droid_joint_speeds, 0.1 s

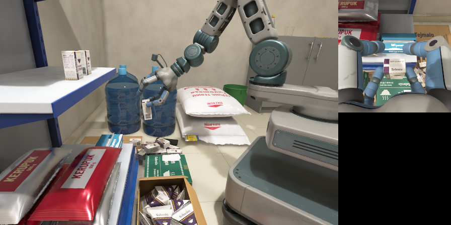R joints -12 10 21 136 -32 -15 94, 631 223 449, 54 53 -65, 18 -83 -53, 62, tips 0 -38 156, 34 0 155, 0 44 157, -43 0 157. Torso joints 115. Camera 73 735 644, 60 -73 -33, -76 -65 4

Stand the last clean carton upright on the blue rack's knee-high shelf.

[-0.07, 0.05, -0.66, -0.06, -0.04, 0.43, 0.38, 0.70, 0.000, 0.000, 0.000, 0.000, 0.000, 0.000, 0.000, 0.000, 0.000, 0.000, 0.000, 0.000, 0.000]
